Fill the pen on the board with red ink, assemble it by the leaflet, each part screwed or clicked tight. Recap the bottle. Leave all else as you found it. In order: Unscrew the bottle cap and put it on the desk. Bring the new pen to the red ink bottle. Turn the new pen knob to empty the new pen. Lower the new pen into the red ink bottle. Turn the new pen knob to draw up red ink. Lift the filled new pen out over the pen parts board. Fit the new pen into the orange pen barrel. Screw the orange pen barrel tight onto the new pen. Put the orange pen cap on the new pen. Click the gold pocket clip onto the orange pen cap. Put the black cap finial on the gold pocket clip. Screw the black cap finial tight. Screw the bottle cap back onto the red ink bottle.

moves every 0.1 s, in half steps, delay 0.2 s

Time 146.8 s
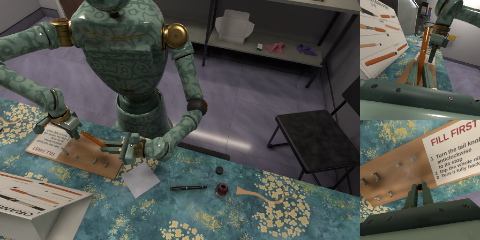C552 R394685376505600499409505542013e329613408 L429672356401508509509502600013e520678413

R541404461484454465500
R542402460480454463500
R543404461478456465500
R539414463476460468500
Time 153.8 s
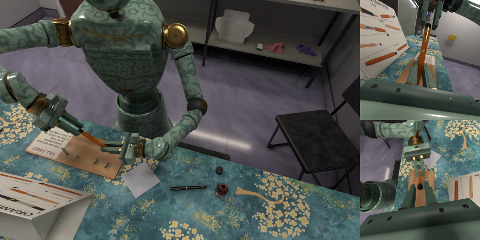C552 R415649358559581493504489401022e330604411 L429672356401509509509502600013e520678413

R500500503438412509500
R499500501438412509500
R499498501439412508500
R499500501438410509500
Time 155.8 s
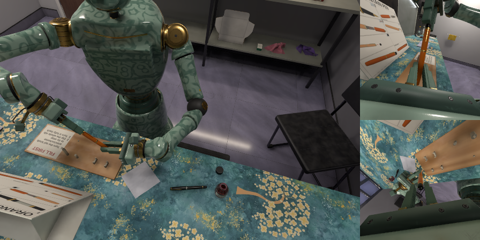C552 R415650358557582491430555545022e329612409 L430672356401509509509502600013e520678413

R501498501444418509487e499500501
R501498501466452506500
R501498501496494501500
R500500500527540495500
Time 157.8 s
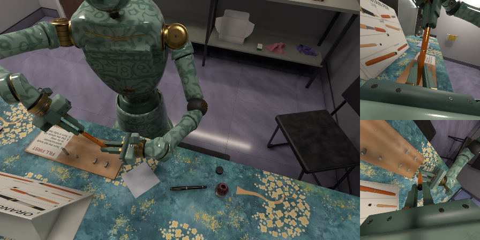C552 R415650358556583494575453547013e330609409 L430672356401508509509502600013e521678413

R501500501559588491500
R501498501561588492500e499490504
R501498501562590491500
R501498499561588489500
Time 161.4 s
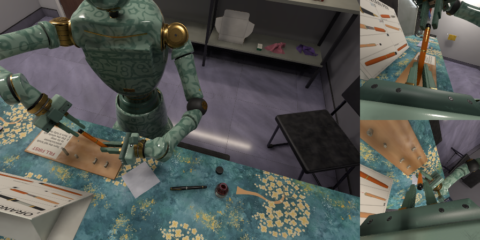C552 R415650358555583494547475585022e330609408 L429672356401509509509502600013e520677413

R500500500439412508500
R500498500439412508500
R500496500439412508500
R500498500439412508500e494502503
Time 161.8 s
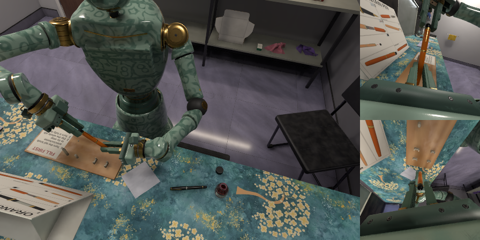C552 R416651358555583492482521596022e330611408 L429672356401509509509502600013e520677413

R500498500439412508500
R500498500438410509500
R501498501436410508500
R500498503439412508500
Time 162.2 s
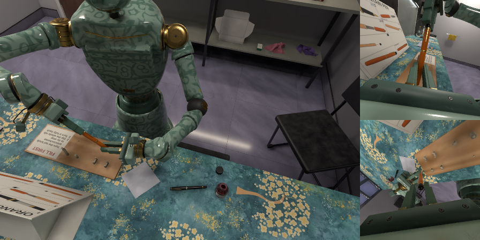C552 R416650358556582491429554546022e329612408 L429672356401509509509502600013e520678413

R500498500445418508487
R500498500468454505500
R501500501496494501500
R500500503528540497500e501490501
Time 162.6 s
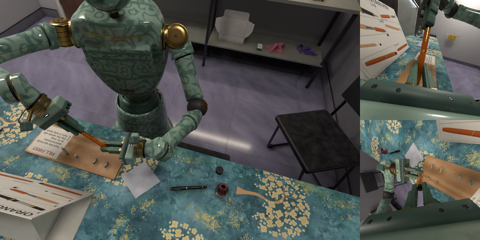C552 R416650357558581491420554473013e329613408 L429672356401509509509502600013e521678413

R500500503551574494495
R500500503559586491504
R500500503561588492500
R500500503561588492500
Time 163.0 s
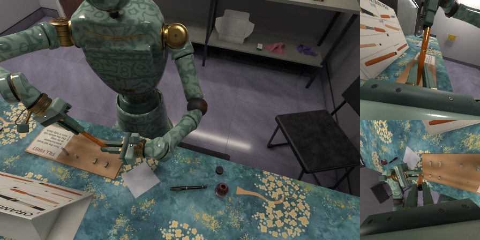C552 R416650358557582491420557517013e329612409 L430672356401508509510502600013e520678413

R500498503562588491500
R500500503562590491500
R501500501561588492500e503492500
R503500503561588492500
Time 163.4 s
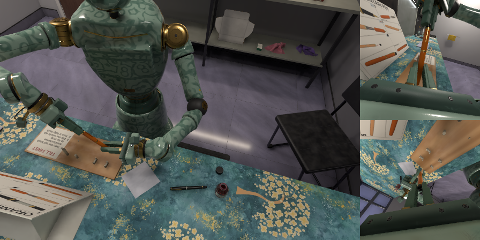C552 R415650358556583492459536584013e330611409 L430672356401508509509502600013e520678413

R503498503561588492500
R501498504561588492500
R501500501562590491500
R501500501561588492500e501492501
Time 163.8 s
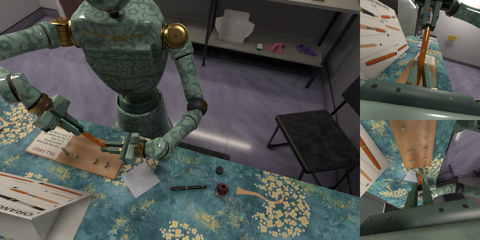C552 R415650358555583493524491597013e330610408 L430672356401508509509502600013e520678413

R501500501561590492500
R503498503561588492500
R501498501561588492500
R501498501561588492500
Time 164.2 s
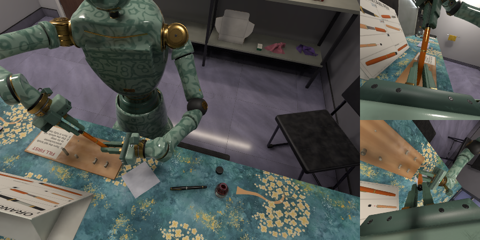C552 R416650358556583495574452547013e331609408 L430672356401508509509502600013e520678413

R503498500559588491500e501490501
R503498500561588492500
R501498501561588492500
R500500500561590492500
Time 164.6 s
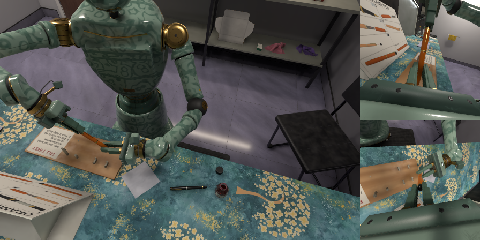C552 R416650358558582495576444467013e330608409 L430672356401508509509502600013e520678413

R500500500561590492500
R501498499561588492500
R501498499561588492500
R500500500562590491500
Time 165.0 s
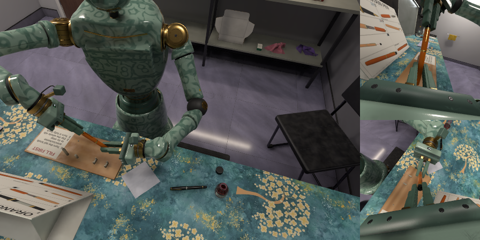C552 R416650358559581494529472408013e330606410 L429672356401509509509502600013e520678413

R500500500562590491500e501484504
R500498500561588492500
R500498500557582494500
R500500500535550495500
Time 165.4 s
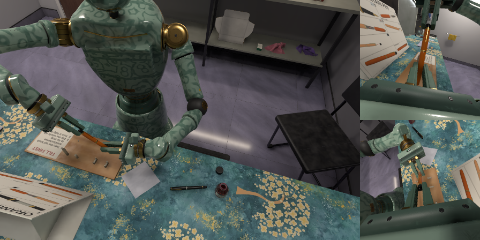C552 R416650358559580492463519409013e330604410 L429672356401509509509502600013e520678413

R499500501511516497500
hold
R501498501500500500500
R501498501499500501510
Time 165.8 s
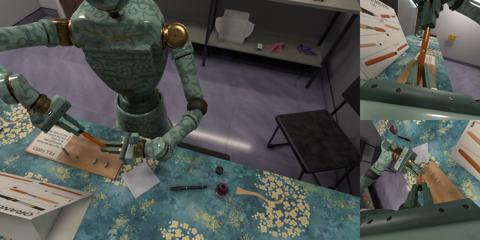C552 R416650358559580492439538431013e330602411 L429672356401509509509502600013e520678413

R501500501497496500509
R501498501492488500500
R500498503470458505500
R500498503448428508500
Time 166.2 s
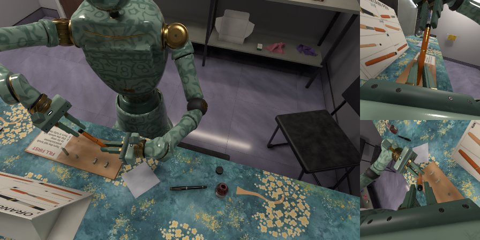C552 R416650358559580492440536429022e330602411 L429672356401508509509502600013e520678413

R500498503439414508500
R500500503441412509500
R501500501438412509500
R501500501438414509500
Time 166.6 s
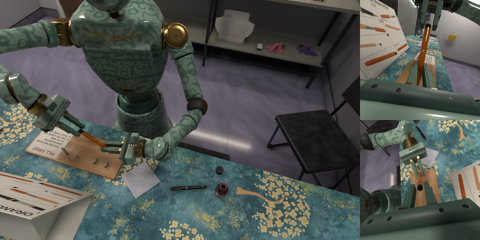C552 R416650358559580493487500401022e330604410 L429672356401509509509502600013e520678413

R499498501438412509500
R500498503439412508500
R500500503438412509500
R499500501438412509500e501500499
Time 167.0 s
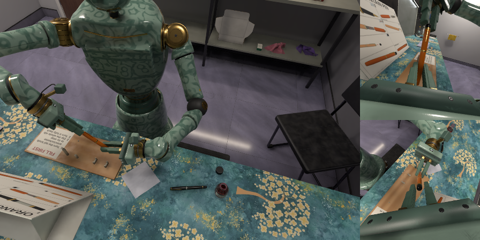C552 R416650358558581494550458425022e330607409 L429672356401509509509502600013e520678413

R499500501438412509500
R499498501442418508487
R500498503468452505500
R501500501497494500500
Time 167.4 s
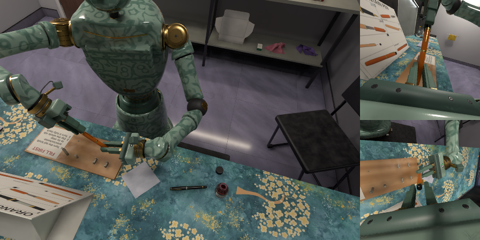C552 R416650358557582494582442496017e330608409 L429672356401509509509502600013e520678413

R501500501527540495500
R501498501551574494495
R501498501561586492500
R501498501562588491500
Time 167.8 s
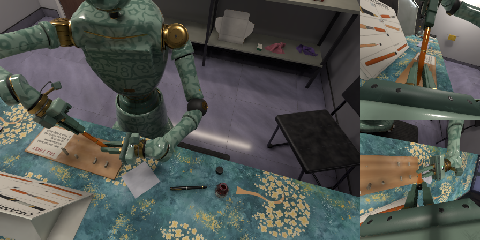C552 R416650358558581494580442487013e330609409 L430672356401508509509502600013e520678413

R501498501562588491500e499490504
R501498501562588491500
R501498501561586492500
R500498500562588491500
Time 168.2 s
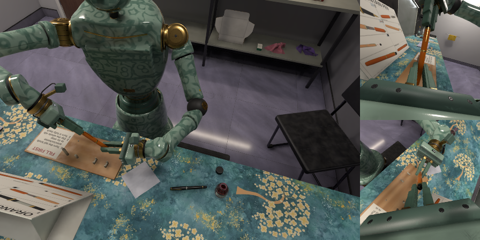C552 R416650358558581494543462418013e330607409 L430672356401508509509502600013e520678413

R500498500562588491500
R500498500562588491500e500484506
R501498499562588491500
R500498500558582492504
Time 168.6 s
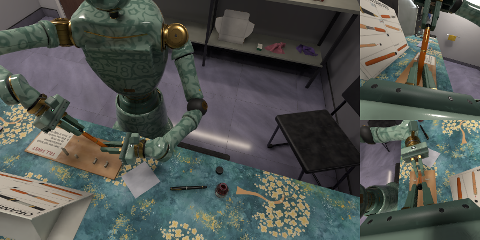C552 R416650358559581493479507403013e330605410 L429672356401508509509502600013e520678413

R500498500535552495500
hold
R500500503501504499500
hold
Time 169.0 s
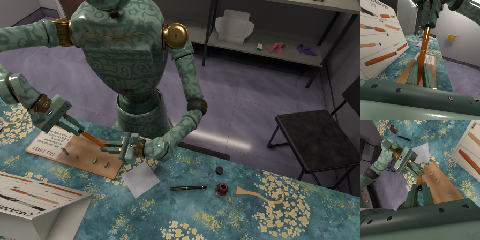C552 R416650358559581492439537430013e331602411 L429672356401508509510502600013e520678413

hold
hold
R500498500501500501517
hold
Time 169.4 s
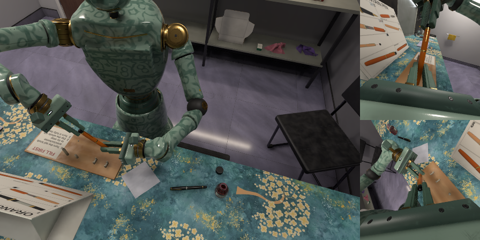C552 R416650358559580491438538431013e330602411 L429672356401509509510502600013e520678413

hold
hold
R500498503
R494490503
R487480504497498500516
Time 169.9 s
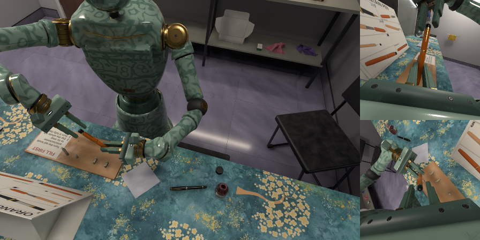C552 R416650358559581492438538431030e331602411 L429672356401509509509502600013e520678413

R482472510493488504500
R482470513485474510500
R493482518472452520500
R505498524462432527500 L500500500499500499500
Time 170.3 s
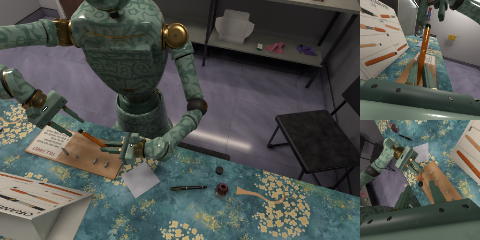C552 R413646359557582492442533426046e329600412 L429672356401509509509502600013e520678413

R512506528459420530500 L501502499499502493500
R513510530459412530500 L501502496497504483500
R514510528464410529500 L500506494494506469500
R514510528468408530500e541470490 L501510490491506458500
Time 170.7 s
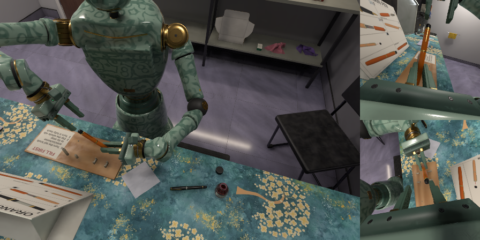C552 R414645364544590495487500401046e333596412 L430672356401513510511503599013e521677412

R514510528473406530500e547468490 L504512487490508453500
R513508530478406529500 L507510487491508452500
R513508530482404527500 L508510486492508451500
R513510530486400528500 L507508484491510449500
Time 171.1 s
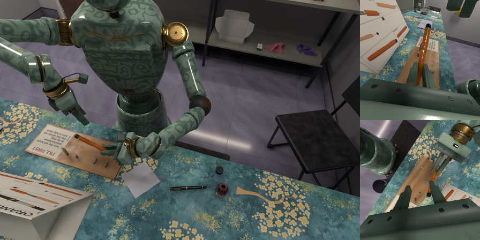C552 R417648370525597497557483420046e341590410 L430675354411543514517504598013e522666403

R514512528492402526500 L507508484490510451500
R514514528495402520500 L508510486488508452500
R516522530496398516500 L508516489491506458500
R517532528497398509500 L508522491494504469500
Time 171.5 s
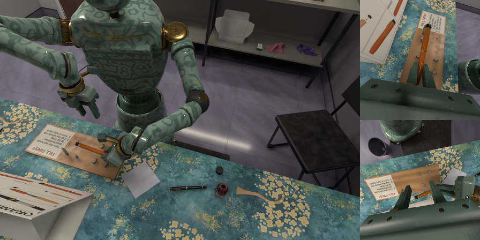C552 R420651376507600500598493483046e351586408 L431677350435574516526502597013e517650394

R520542528500400503500 L504532496497502483500
R522546527500400500500 L500540500
R522548529500398500500e518514487 L500536500
R522546529500400500500e520512488 L500520500
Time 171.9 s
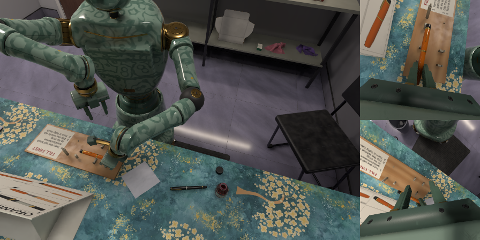C552 R424659383501600501582499557046e357587405 L433684348451586515529500596013e511642390

R520544528500404500500e517520486 L500508503
R517542525500410500500
R513532518500430500500
R509518514500456500500
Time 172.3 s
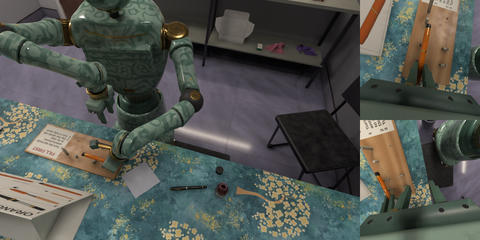C552 R429669389500600501520499598046e361591402 L433688348451586514528500596013e511645391

R504508507500478497500
hold
R499498501500500500500
hold
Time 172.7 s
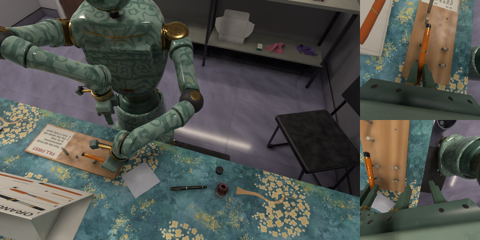C552 R431673391501600501491499600046e363594400 L433688348451586514528500596013e511645391

hold
L499502501
L500506500500502500500
L500512500
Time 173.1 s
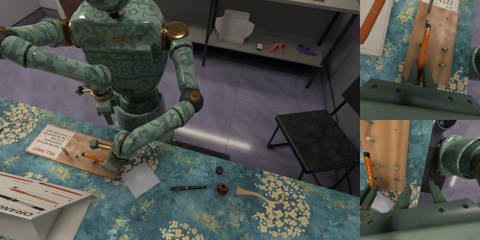C552 R431673391501600501491499600046e363594400 L433688348451586514528500596013e511645391

L500516503
L500518503
L500514500
L500510500
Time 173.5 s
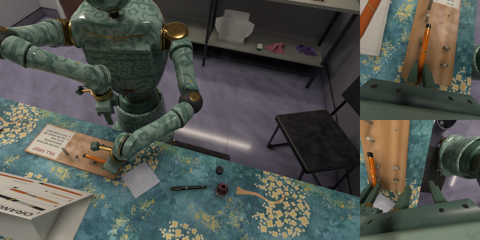C552 R430673391501600501491499600046e363594400 L433691348451586515529500596013e510646391

L499506501
L500502503
L501500501500500500515
hold
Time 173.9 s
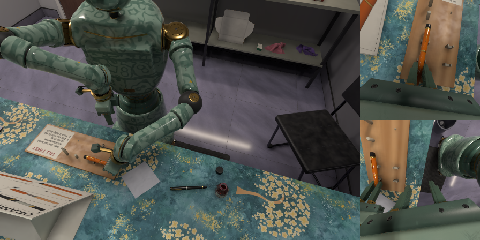C552 R430673391501600501491499600046e363594400 L432694348451586515529500596013e510648392

hold
hold
hold
hold
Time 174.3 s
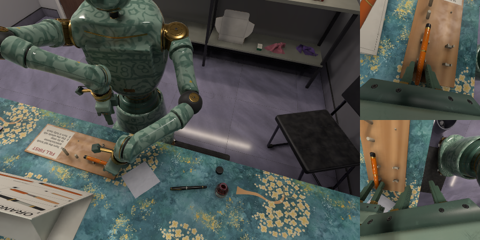C552 R430673391501600501491499600046e363594400 L433694348451586515529500596028e510648392

L499486501
L499470501
L501452501
L503438503503502503540
L504440510507508513540
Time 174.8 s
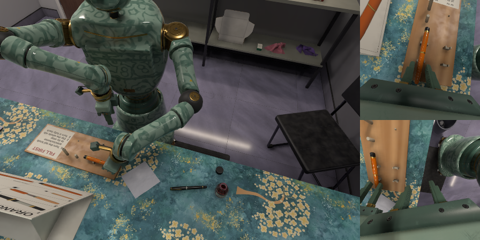C552 R430673391501600501491499600046e363594400 L432690348451586515529500596028e510646391

L509452517513514524524
L513466524517518534500
L514472528520520539500
L517474528522522541500
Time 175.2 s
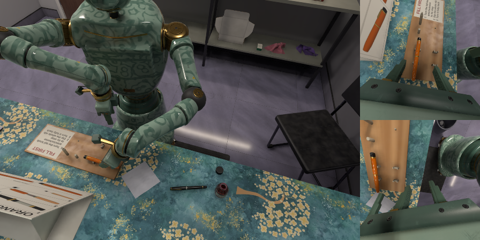C552 R430673391501600501491499600046e363594400 L434678351442577524536498593070e513642391

L517474528523522542500
L517474528522522541500
L517474525520520537500
L512480520516516530500
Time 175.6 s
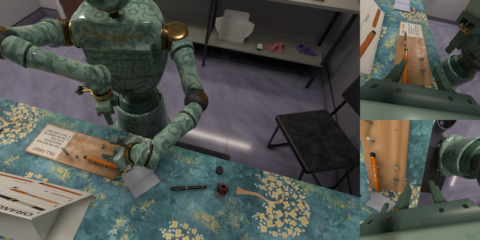C552 R430673391501600501491499600046e363594400 L438672357427551545552498586070e516647393

L507488513510510518500
L504494507506506508500
hold
hold
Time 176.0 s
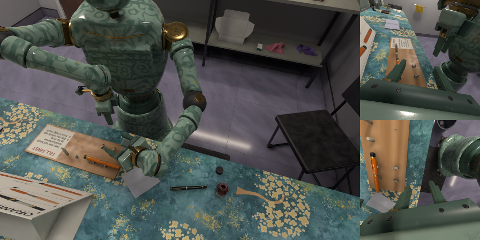C552 R430673391501600501491499600046e363594400 L440668360424531557560501580070e514650393

hold
B501503500
B503508500
B505514500
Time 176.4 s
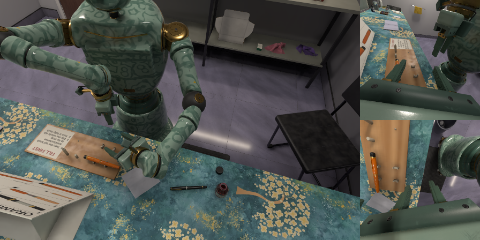C552 R431673391501600501491499600046e363594400 L440668360424531558561500579070e514650393

R503500500 B507520501
B509525501
B511529501
B513534501
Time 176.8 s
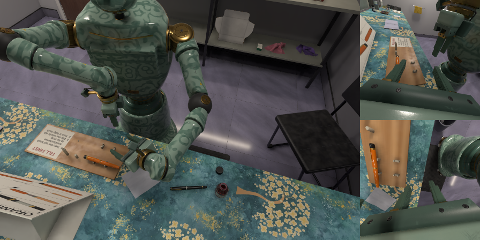C552 R438673388501600501491499600046e369594398 L448668357424531558561500579070e520650391

B514539500
B515543501
B517546501
B518549501
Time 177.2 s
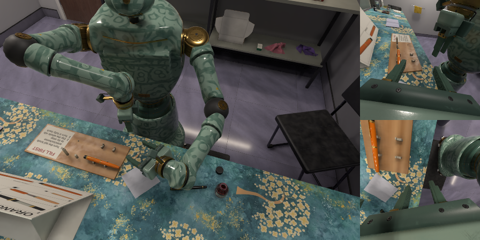C552 R454673381501600501491499600046e383594391 L464668351424531558561500580070e535650385

B518550501
L500498503 B519552501
B519553501
B519553502
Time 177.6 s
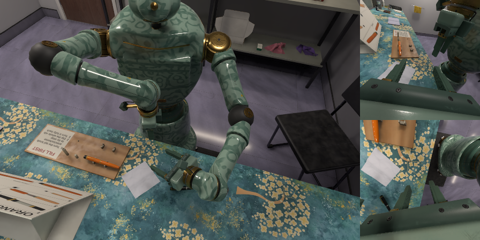C552 R476673372501600501490499600046e405594383 L486668342424531557560500580070e556650377

B519553502
B520552500
B519551501
B518552501
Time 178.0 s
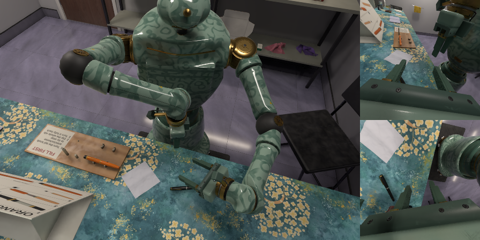C552 R500673363500600501490499600046e429594373 L510668333424530557560501580070e580650368

B517546501
B515541501
B513537501
B512534501
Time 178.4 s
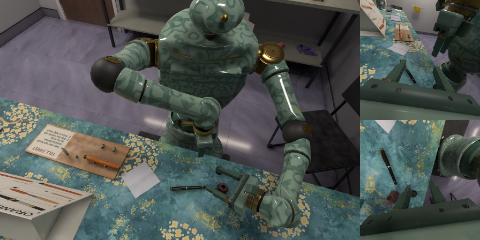C552 R521673354501600501490499599046e448594364 L531668324424531557560500580070e599650358

B511529501
B509524501
B507519500
B505514500
